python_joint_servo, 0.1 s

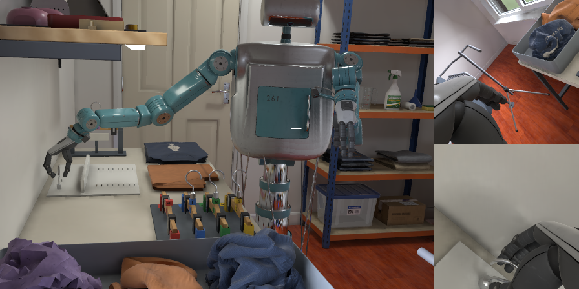R joints 1 46 45 57 15 -59 32, 245 -804 65, 0 1 -100, 17 -98 -1, 25, tips 15 27 124, 24 67 125, 6 67 126. L joints 44 -4 -17 103 -3 -107 16, 545 118 266, 0 0 -100, -100 0 0, 96, tips 15 12 123, 21 -106 124, 4 -106 125. Torso joints 376. Base. Camera 1883 -226 548, -98 -1 -21, -2 100 4
right.servo_j([0.023, 0.808, 0.777, 0.992, 0.265, -1.024, 0.556])
right.gripper.move(0.025)
right.move_thumb(0.015, 0.027, 0.124)
right.move_index(0.024, 0.067, 0.125)
right.move_middle(0.006, 0.067, 0.126)
left.servo_j([0.772, -0.064, -0.298, 1.793, -0.048, -1.860, 0.288])
left.gripper.move(0.096)
left.move_thumb(0.015, 0.012, 0.123)
left.move_index(0.021, -0.106, 0.124)
left.move_middle(0.004, -0.106, 0.125)
torso.move(0.376)
base.move(0.000, 0.000, 0.000)

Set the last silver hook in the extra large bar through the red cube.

right.servo_j([0.073, 0.795, 0.736, 0.867, 0.243, -0.909, 0.551])
right.gripper.move(0.024)
